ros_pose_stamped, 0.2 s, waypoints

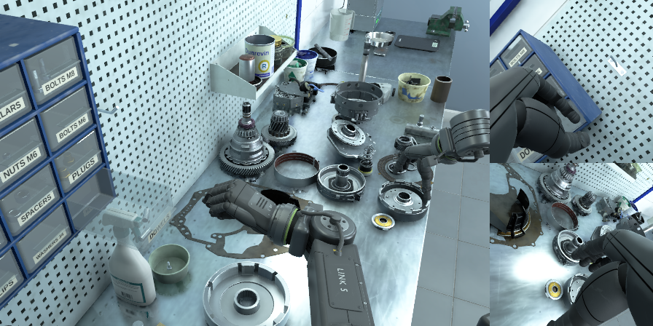R 447 7 300, 0 0 -100, 100 0 0, 81, tips 13 -10 103, 18 89 104, 3 90 105, -11 90 102, -24 88 86. L 413 464 409, 60 60 -53, -37 -38 -85, 5, tips 12 -27 105, 13 -52 105, 6 -37 62, -8 -34 56, -18 -33 50. Camera -138 622 909, 75 -30 -59, -37 -93 0
right_pose: {position: {x: 0.4475, y: 0.0073, z: 0.3002}, orientation: {x: -0.707, y: -0.707, z: 0.001, w: 0.001}}
right_gripper: {position: 0.0806}
right_thumb: {thumb_x: 0.0125, thumb_y: -0.0103, thumb_z: 0.1033}
right_index: {index_x: 0.0178, index_y: 0.0890, index_z: 0.1043}
right_middle: {middle_x: 0.0033, middle_y: 0.0896, middle_z: 0.1053}
right_ring: {ring_x: -0.0106, ring_y: 0.0899, ring_z: 0.1022}
right_little: {little_x: -0.0237, little_y: 0.0878, little_z: 0.0858}
left_pose: {position: {x: 0.4131, y: 0.4644, z: 0.4094}, orientation: {x: -0.808, y: 0.334, z: -0.187, w: 0.448}}
left_gripper: {position: 0.0050}
left_thumb: {thumb_x: 0.0125, thumb_y: -0.0267, thumb_z: 0.1049}
left_index: {index_x: 0.0133, index_y: -0.0516, index_z: 0.1055}
left_middle: {middle_x: 0.0056, middle_y: -0.0369, middle_z: 0.0622}
left_ring: {ring_x: -0.0081, ring_y: -0.0335, ring_z: 0.0555}
left_little: {little_x: -0.0183, little_y: -0.0326, little_z: 0.0502}

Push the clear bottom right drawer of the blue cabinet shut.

right_pose: {position: {x: 0.4478, y: 0.0076, z: 0.3001}, orientation: {x: -0.707, y: -0.707, z: 0.001, w: 0.000}}
left_pose: {position: {x: 0.3716, y: 0.5014, z: 0.4350}, orientation: {x: -0.751, y: 0.307, z: -0.222, w: 0.541}}
left_gripper: {position: 0.0049}
left_thumb: {thumb_x: 0.0124, thumb_y: -0.0260, thumb_z: 0.1049}
left_index: {index_x: 0.0132, index_y: -0.0516, index_z: 0.1055}
left_middle: {middle_x: 0.0055, middle_y: -0.0369, middle_z: 0.0617}
left_ring: {ring_x: -0.0081, ring_y: -0.0336, ring_z: 0.0553}
left_little: {little_x: -0.0182, little_y: -0.0325, little_z: 0.0501}
